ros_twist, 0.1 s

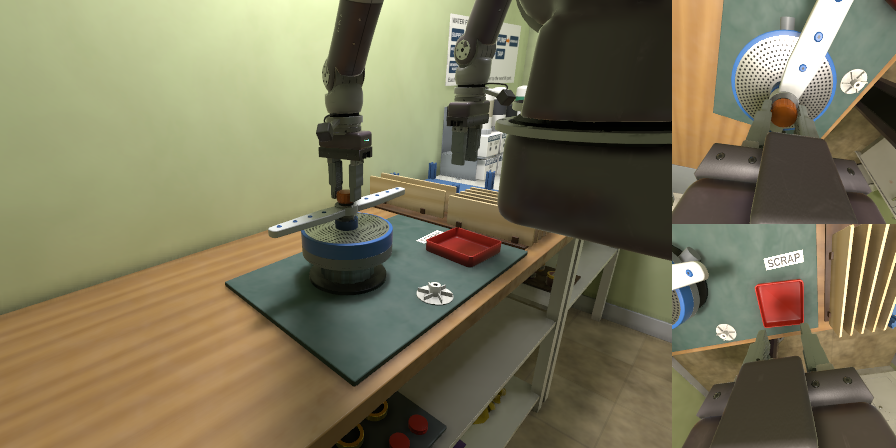R 412 -282 1100, 0 -1 -100, -1 -100 1, 46. L 509 3 1059, 0 0 -100, -98 -22 0, 35. Base. Camera -6 497 1266, 69 -62 -36, -68 -74 -3

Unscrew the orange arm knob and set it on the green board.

right_twist: {linear: {x: 0.000, y: 0.000, z: 0.000}, angular: {x: 0.00, y: 0.00, z: 0.00}}
right_gripper: {position: 0.046}
left_twist: {linear: {x: 0.004, y: -0.002, z: 0.001}, angular: {x: -0.02, y: 0.06, z: 2.12}}
left_gripper: {position: 0.026}
cmd_vel: {linear: {x: 0.000, y: 0.000}, angular: {z: 0.00}}
